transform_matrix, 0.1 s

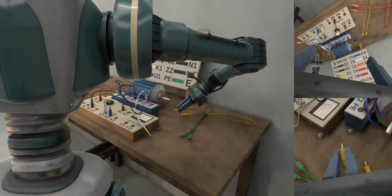R 427 -370 69, -1 72 -69, 99 9 9, 11. L 421 182 401, 32 -42 -85, 95 19 26, 110. Base. Camera -429 -255 456, 93 4 -37, 4 -100 0
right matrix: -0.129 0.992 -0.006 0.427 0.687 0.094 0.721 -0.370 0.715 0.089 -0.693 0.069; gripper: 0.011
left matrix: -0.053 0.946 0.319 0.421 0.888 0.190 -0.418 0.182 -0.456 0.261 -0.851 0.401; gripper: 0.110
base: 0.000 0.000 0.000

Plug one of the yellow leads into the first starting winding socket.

right matrix: -0.285 0.954 0.091 0.429 0.757 0.166 0.632 -0.361 0.588 0.249 -0.769 0.121; gripper: 0.000
left matrix: -0.053 0.946 0.319 0.420 0.889 0.190 -0.417 0.182 -0.456 0.262 -0.851 0.401
